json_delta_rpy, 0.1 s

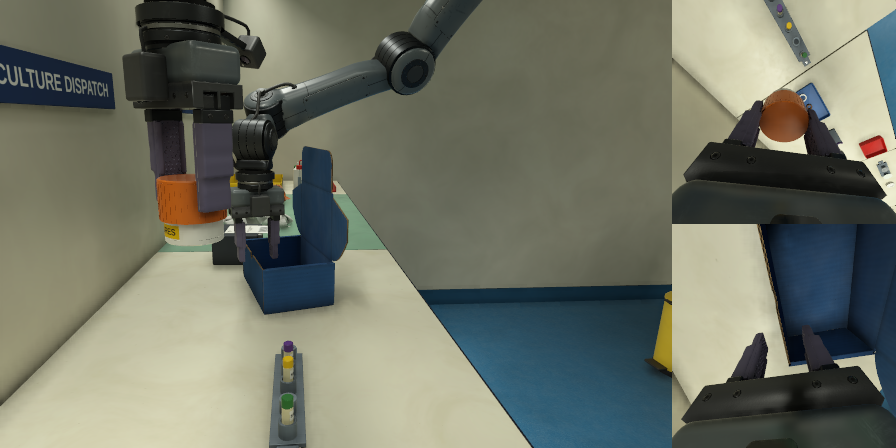R 450 -26 102, 0 0 -100, -70 -72 1, 50. L 270 330 280, 0 0 -100, -97 26 0, 58. Base. Camera -14 636 346, 41 -89 -23, -91 -42 2

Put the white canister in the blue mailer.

{"right": {"position": {"x": 0.4, "y": -0.1, "z": -9.4}, "grip": 0.38}, "left": {"grip": 0.51}}
